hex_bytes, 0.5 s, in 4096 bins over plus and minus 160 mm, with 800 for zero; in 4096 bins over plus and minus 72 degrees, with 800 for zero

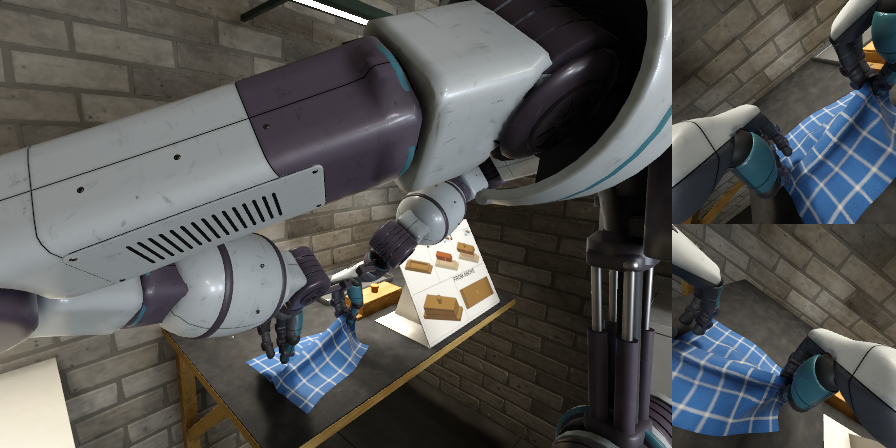R 35 435 823, 0 100 1, -68 -1 73, 0, tips 18 52 151, 28 66 154, 6 67 153. L -111 449 690, -2 100 1, 58 2 -82, 17, tips 18 -42 150, 33 -79 157, 3 -79 155. Base. Camera 1317, 0 22 97, 100 -2 0

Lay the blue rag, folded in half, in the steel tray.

800800800800800800FFF80080080080080080080080080083D816959800800800A0681D7F981F7EA7F77ED8087F97F0800800800
